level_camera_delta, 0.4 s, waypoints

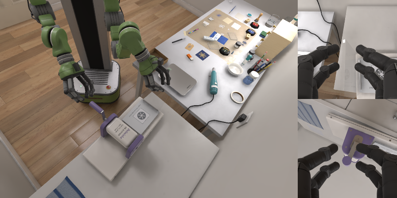R -196 600 340, 44 58 -68, 54 44 72, 30, tips 18 -23 147, 18 23 147, -18 23 147, -18 -23 147. L 136 564 403, 62 69 -37, -60 11 -80, 27, tips 18 22 147, 18 -22 147, -18 -22 147, -18 22 147. Camera 771, 12 86 50, 99 -14 0

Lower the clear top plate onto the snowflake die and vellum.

R500500500501501500500t500500500i500500500m500500500r500500500 L476503469501501500473t500485494i500522491m500522492r500478491
